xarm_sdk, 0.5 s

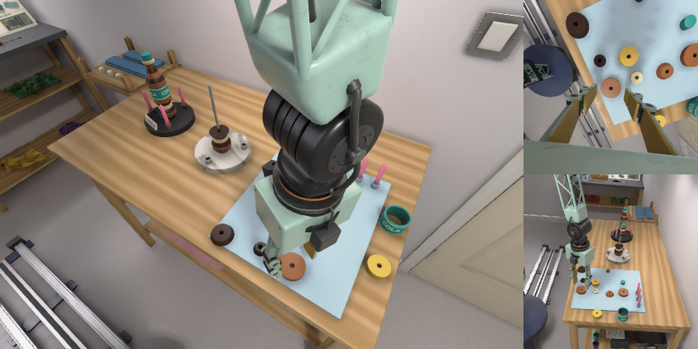R 559 -231 73, 1 1 -100, 87 -50 0, 71. Camera 365 -294 567, 53 36 -76, 53 -85 -3
arm.set_servo_cartesian([558.5, -230.6, 72.7, 179.9, -0.6, 59.9])
arm.set_gripper_position(341)

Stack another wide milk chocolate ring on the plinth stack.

arm.set_servo_cartesian([558.7, -230.1, 58.4, 179.9, 0.1, 60.0])
